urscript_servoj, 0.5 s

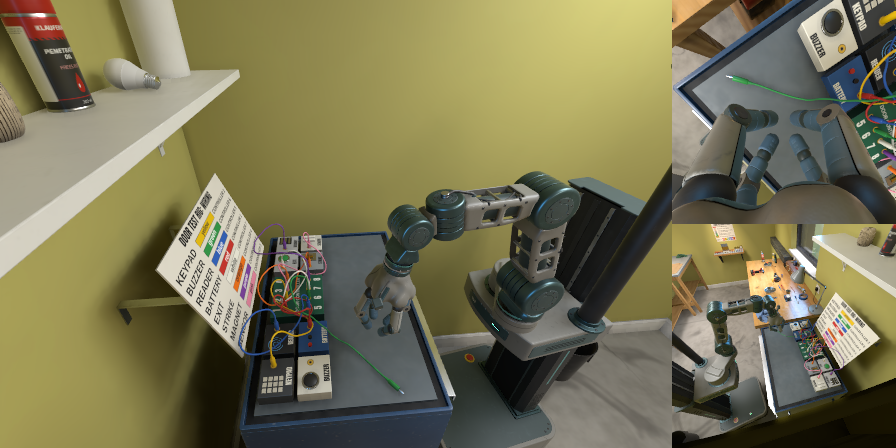R joints -50 52 7 95 -4 68 88, 571 124 1085, 19 2 -98, 6 -100 -1, 29, tips 0 -24 158, 24 0 158, 0 24 158, -24 0 158. Torso joints 595. Base. Camera 771 561 1676, -19 -81 -55, -97 23 -1
servoj([-0.8664, 0.9029, 0.1166, 1.6529, -0.0711, 1.1796, 1.5394])
rq_move(209)
set_thumb([0.000, -0.024, 0.158])
set_index([0.024, 0.000, 0.158])
set_middle([0.000, 0.024, 0.158])
set_ring([-0.024, 0.000, 0.158])
set_torso([0.595])
set_base([0.000, 0.000, 0.0000])

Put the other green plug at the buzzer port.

servoj([-0.9971, 0.8461, 0.2883, 1.5684, -0.0236, 1.2744, 1.9660])
set_middle([0.000, 0.025, 0.158])
set_base([0.000, 0.000, -0.0002])
